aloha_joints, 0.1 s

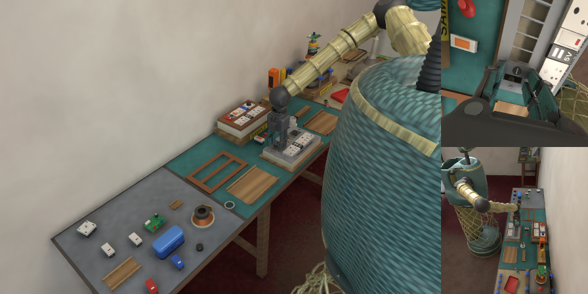R joints 106 39 47 116 -94 -56 -30, 630 -162 72, 1 -1 -100, -97 -25 -1, 45. Torso joints 718. Camera -212 623 933, 68 -40 -61, -55 -84 -6
[1.848, 0.681, 0.823, 2.032, -1.642, -0.972, -0.525, 0.40, 0.718]

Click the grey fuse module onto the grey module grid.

[1.826, 0.672, 0.813, 2.016, -1.658, -0.952, -0.520, 0.31, 0.718]
